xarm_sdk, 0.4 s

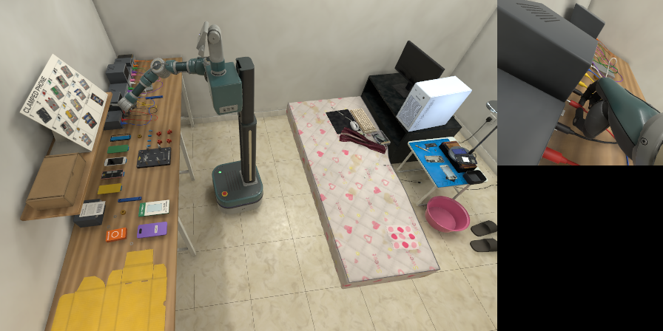R 670 -361 24, 16 -17 -97, -10 -98 16, 0, tips 18 36 106, 19 55 108, 7 46 62, -10 44 55, -22 42 50. Base. Camera 191 1244 1305, -14 -59 -80, -97 24 -1
arm.set_servo_cartesian([670.4, -361.5, 23.9, 170.7, -10.0, -4.1])
arm.set_gripper_position(0)
arm.move_thumb(18.1, 36.2, 105.7)
arm.move_index(18.6, 55.1, 108.0)
arm.move_middle(6.8, 45.8, 61.9)
arm.move_ring(-9.9, 43.7, 55.4)
arm.move_little(-22.2, 41.6, 50.3)
base.move(0.0, 0.0, 0.0)

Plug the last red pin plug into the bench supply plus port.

arm.set_servo_cartesian([673.0, -361.5, 25.0, 170.8, -10.0, -4.6])
arm.set_gripper_position(5)
arm.move_thumb(20.2, 54.2, 94.8)
arm.move_index(23.1, 37.7, 94.5)
arm.move_middle(6.8, 44.8, 62.8)
arm.move_ring(-10.0, 43.7, 54.8)
arm.move_little(-21.8, 41.6, 50.4)
base.move(0.1, 0.0, 0.0)
